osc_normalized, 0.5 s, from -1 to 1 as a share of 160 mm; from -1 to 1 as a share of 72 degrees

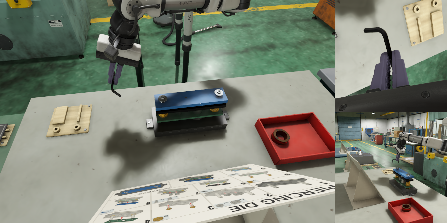R 699 -202 173, 9 -37 -93, -5 -93 36, 5. Base. Camera 1155 -94 568, -62 8 -78, 13 99 -1

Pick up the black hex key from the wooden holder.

[0.130, 0.429, 0.167, -0.249, -0.088, 0.444, 1.00, 0.000, 0.000, 0.000]
